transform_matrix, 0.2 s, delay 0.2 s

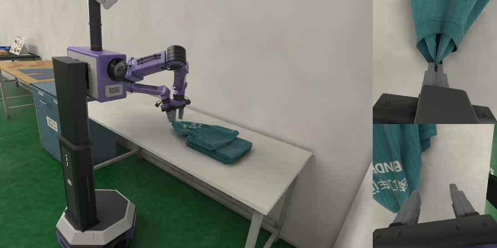R 371 -344 158, 1 0 -100, -100 -4 -1, 56. L 500 -178 59, -1 -45 -89, -100 -4 3, 4. Base. Camera -669 -1258 696, 72 58 -38, 65 -75 9
right matrix: 0.036 -0.999 0.005 0.371 -0.999 -0.036 -0.003 -0.344 0.003 -0.005 -1.000 0.158; gripper: 0.056
left matrix: 0.047 -0.999 -0.011 0.500 -0.892 -0.037 -0.451 -0.178 0.450 0.030 -0.893 0.059; gripper: 0.004
base: 0.000 0.000 0.000

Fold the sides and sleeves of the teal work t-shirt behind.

right matrix: 0.036 -0.999 0.005 0.371 -0.999 -0.036 -0.004 -0.344 0.004 -0.005 -1.000 0.158
left matrix: 0.049 -0.999 -0.013 0.499 -0.900 -0.038 -0.435 -0.147 0.434 0.033 -0.900 0.090
